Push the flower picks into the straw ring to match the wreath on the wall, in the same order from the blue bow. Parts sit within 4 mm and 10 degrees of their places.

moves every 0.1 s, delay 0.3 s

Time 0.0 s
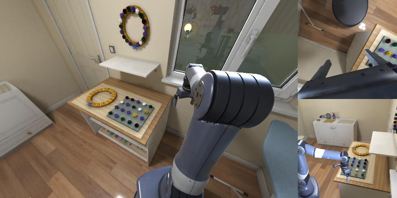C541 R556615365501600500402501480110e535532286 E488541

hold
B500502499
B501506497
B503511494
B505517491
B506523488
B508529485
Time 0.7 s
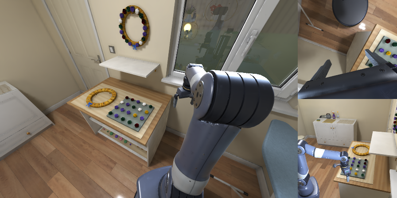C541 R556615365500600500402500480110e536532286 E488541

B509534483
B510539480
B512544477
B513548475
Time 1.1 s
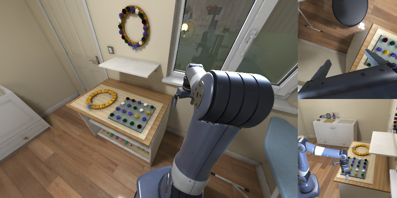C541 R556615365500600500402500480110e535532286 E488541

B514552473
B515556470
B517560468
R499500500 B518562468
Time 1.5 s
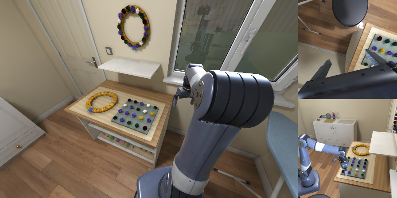C541 R556615365500600500402500480110e535532286 E488541

B519566465
B519567464
B519568464
B520571463
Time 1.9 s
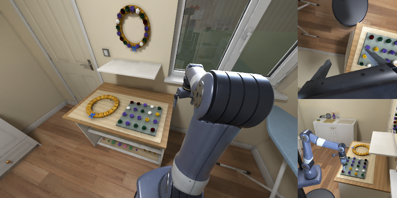C541 R556615365500600500402500480110e535532286 E488541

B520571463
B520571463
B520571463
B520571462
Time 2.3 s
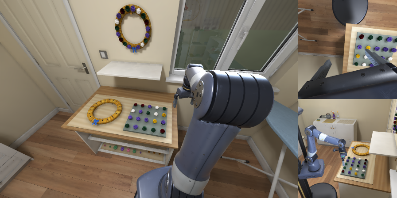C541 R556615365501600500402501480110e539532286 E488541

B520569463
B519567465
B519567465
B518564467
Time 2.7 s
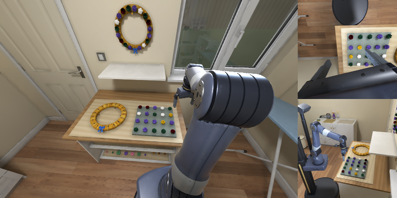C541 R556615365501600500402501480110e539532286 E488541

B517561468
B516558469
B515555471
B514549474
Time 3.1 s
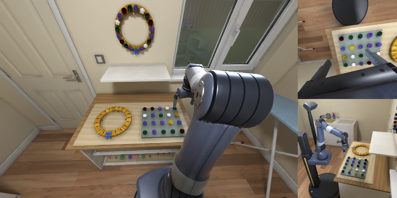C541 R556615365501600500402501480110e539532286 E488541

B512545476
B511541479
B509537481
B508531484
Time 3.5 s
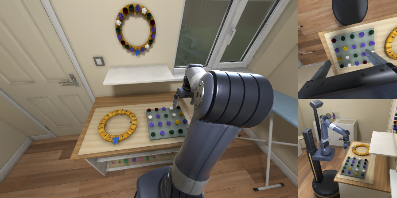C541 R556615365501600500402501480110e538532286 E488541

B507526486
B506520489
B504514492
B502509496
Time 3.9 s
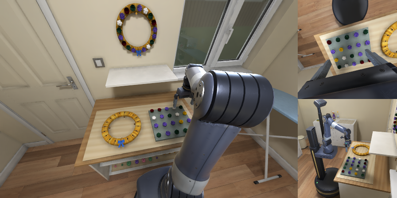C541 R556615365501600500402501480110e537532286 E488541

hold
hold
hold
hold
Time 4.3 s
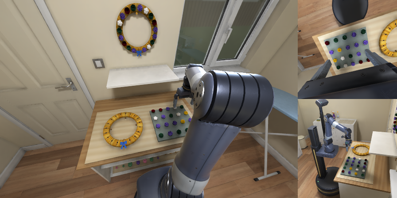C541 R556615365501600500402501480110e536532286 E488541

hold
hold
R500505500e500505500
R500513500e500513500
R500520499e500519500
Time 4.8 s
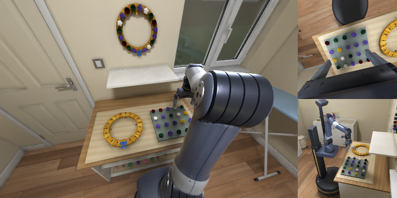C541 R556615365501600500402501480110e535532286 E488541

R500525499e500521501
R501524500e500521501
R501521500e500521500
R500520500e500521500
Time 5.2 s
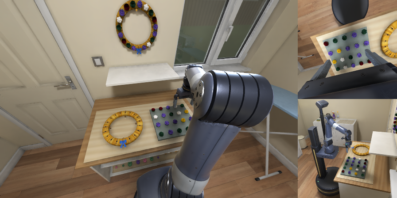C541 R556616365501600500402501480110e536531286 E488541

R500520500e500521500
R500519500e500520499
R500514499e500520498
R500507499e499513498
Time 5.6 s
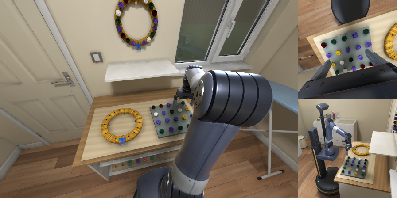C541 R556617365501600500402501480110e536531286 E488541

hold
hold
hold
hold
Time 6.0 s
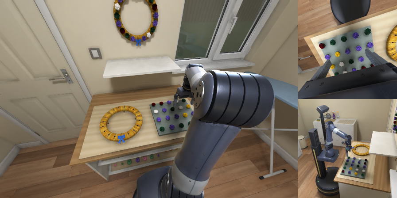C541 R556614365501600500402501480110e535532286 E488541

E500499
E502487
E505468
E508455
E507459
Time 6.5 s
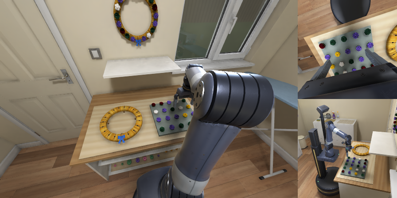C541 R556615365501600500402501480110e535532286 E488541

hold
hold
hold
hold
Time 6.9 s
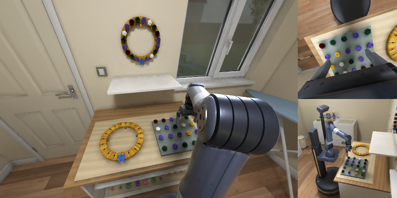C532 R560618362501600500401501483110e537536284 E490531

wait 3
R499500500
R498500500500500500495
R496501499
R495502499500500500491
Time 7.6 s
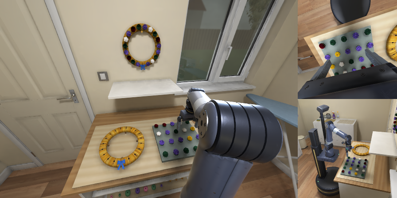C530 R560619362501600500401501484110e537536283 E490530

R492503500
R490504500500500500490
R488505499500501500500
R486506499501503500490
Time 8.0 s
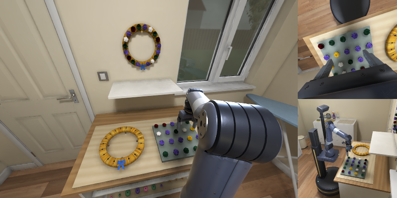C530 R558620362501600500401501484096e537536283 E490530

R484507500503508499500
R482507501505514498490
R482508501506517498500
R482508500506518498490
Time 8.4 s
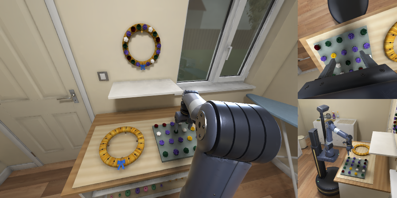C530 R552622362501600501401501487078e536536283 E490530

R482508500506518498500
R482508501506518498494
R482509501506518499500
R483509501506518499500
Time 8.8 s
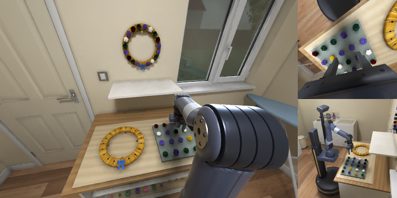C530 R544626362506599509401505513059e533535279 E490530

R483509501506518498500
R484510500506517498500
R484511500506517498500
R485510500506517498500
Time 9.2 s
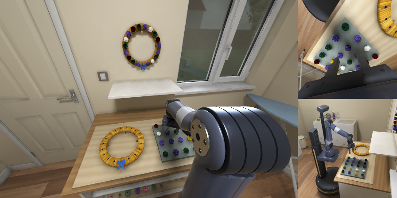C530 R537630363512598515408505539054e532535277 E490530

R487510500505516498500
R489509500505514499500
R490509500504513499500
R492509500504511499500
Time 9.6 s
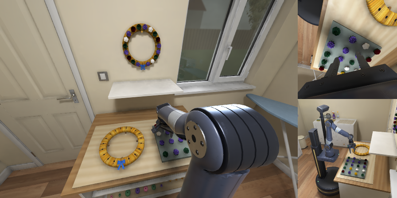C530 R530634363520596520421503561054e530535278 E490530

R495509500503508499500
R497508499502505500500
R498507500
R499505500500501500500
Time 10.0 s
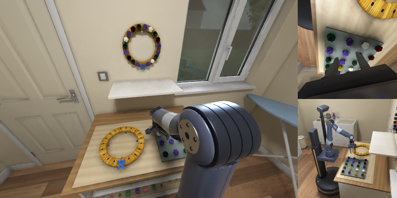C530 R526638363525594522433501574054e528536281 E490530

R500503500
R500502499
hold
hold
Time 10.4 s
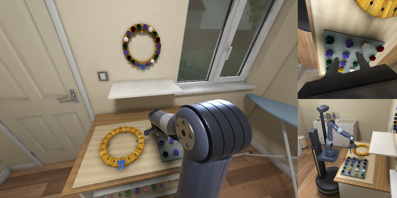C530 R525641363526594522436500577054e527536283 E490530

hold
hold
hold
hold
R501499500
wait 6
R500504509
R499510518
R499519515
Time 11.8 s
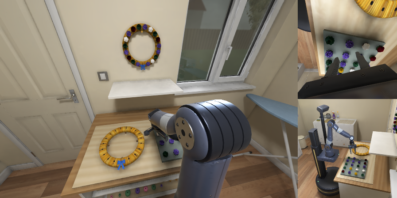C530 R525641363526594522436500577054e526537284 E490530

R500526505
R501531500
R501535499500500500492
R501531499
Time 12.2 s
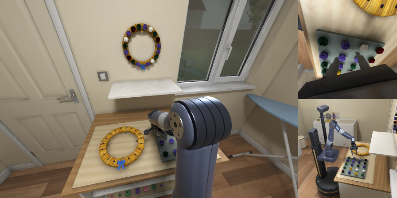C530 R524646368526594522436500577054e525538290 E490530

R500523499
R500512499
hold
hold
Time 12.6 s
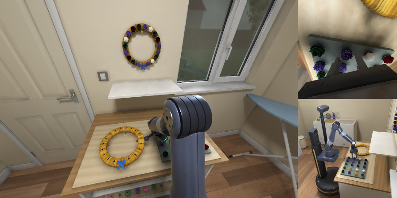C530 R524661368526594521436501577046e523542300 E490530

R501499500501500500491
hold
hold
R500499499500500500491
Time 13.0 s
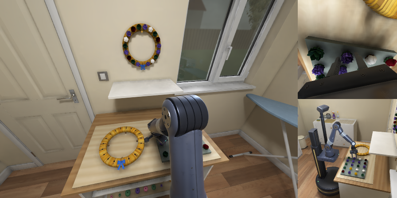C530 R524663368526594522436500577046e522543302 E490530

hold
hold
hold
R501500500500500500491
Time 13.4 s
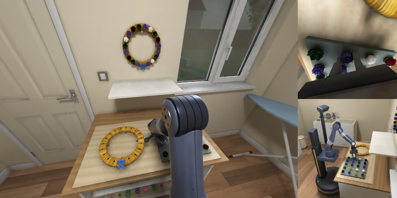C530 R524663368526594522436500577035e522543302 E490530

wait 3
R500493499
R500485499
R499472499
R497462498
R485461491
R471467485
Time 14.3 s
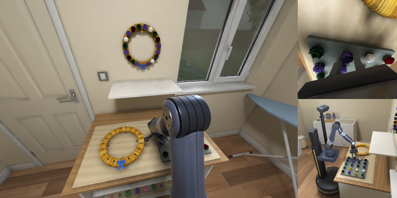C530 R524660368526594522436500577035e523542300 E490530

R460479480
R455491476
R452499475
R452500475499500501500
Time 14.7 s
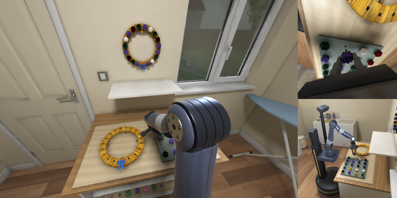C530 R518645365527594523436500577035e523538288 E490530

R453501476
R453501476
R453502476
R455504476
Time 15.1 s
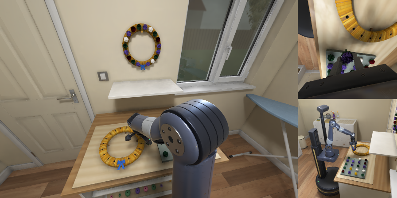C530 R497642355527594522436500577035e519537284 E490530

R463510481
R474515487
R485515493
R494512496
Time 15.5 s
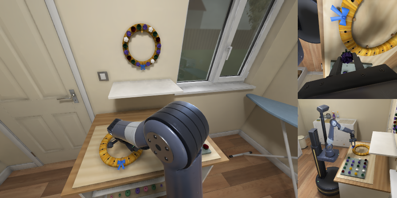C530 R476643345526594522436500577035e511539284 E490530

R500507499
hold
hold
hold
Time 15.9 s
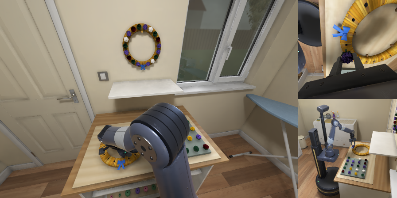C530 R469649341526594522436500577035e505541286 E490530

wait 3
R500505502
R499510503
R499513502
R500512501
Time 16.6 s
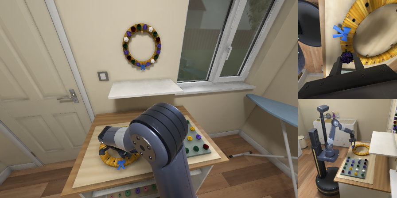C530 R469650341526594522436500577035e504541286 E490530

R501511500
R501510500
R501509500
R501509500
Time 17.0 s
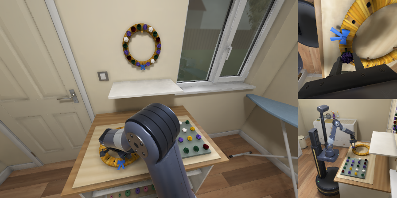C530 R468656342526594522436500577035e502543288 E490530

R501507500
R501505500500500500500
hold
hold
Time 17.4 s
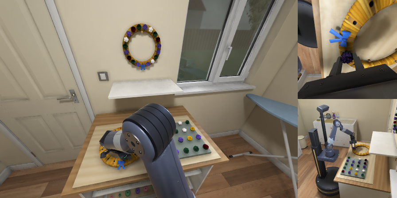C530 R468658342526594522436500577035e500544290 E490530

R501507500
R501511500
R501512500
R501511500
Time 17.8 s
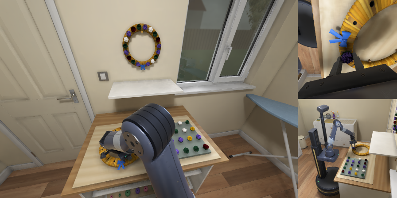C530 R468659342526594522436500577035e499544290 E490530

R501508500
hold
hold
R501504500
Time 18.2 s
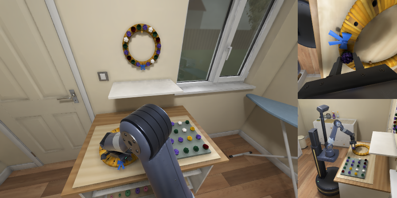C530 R468661342527594522436500577035e498545291 E490530

R501500500500500501512
hold
R501499500
hold
R501498500
R501493500
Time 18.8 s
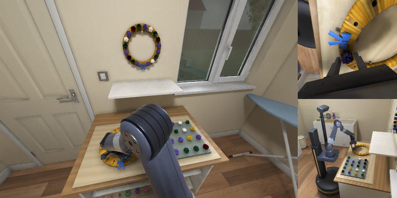C530 R468661342526594522436500577047e498545291 E490530

R502485500
R506473504500498500500
R513467511500495500507
R525473523500492500500
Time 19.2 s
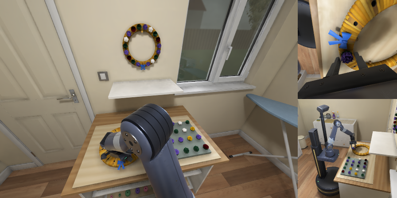C530 R468660342526594522436500577047e499545290 E490530

R535486532500491500500
R541495538500490500500
R543499538500489500500
R543500538500489500500
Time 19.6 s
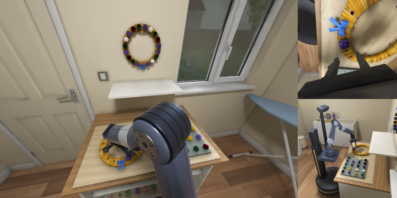C530 R474649347525594524431500572054e507541287 E490530

R541499537500490500500
R541499538501490500500
R542500538501489500500
R541501537501489500500
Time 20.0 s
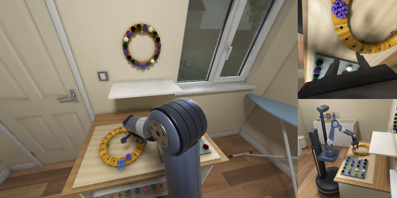C530 R491647363520594527420500561054e515540290 E490530

R540504536501490499500
R532510530500491499500
R524516522500493500500
R514516512501496500500
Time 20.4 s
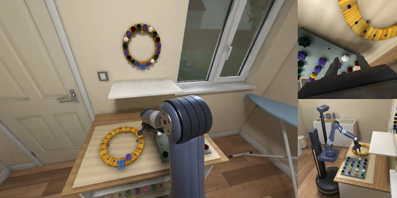C530 R509648379516594530412500547054e521541297 E490530

R505512504
R501506500
R500502500500500500500
hold
